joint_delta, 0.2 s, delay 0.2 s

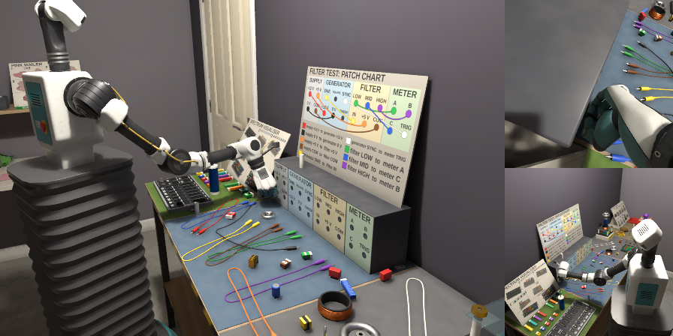R joints 38 9 53 -15 -83 117, 583 -382 38, 41 18 -89, -36 -87 -34, 0, tips 16 36 105, 19 56 108, 7 45 63, -10 42 56, -22 42 51. Torso joints 446. Base. Camera -493 -1337 637, 67 67 -32, 69 -72 -3

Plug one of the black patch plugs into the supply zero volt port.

R512503482501512498500t503516491i504482488m500500501r500500500l500500500 B500500500
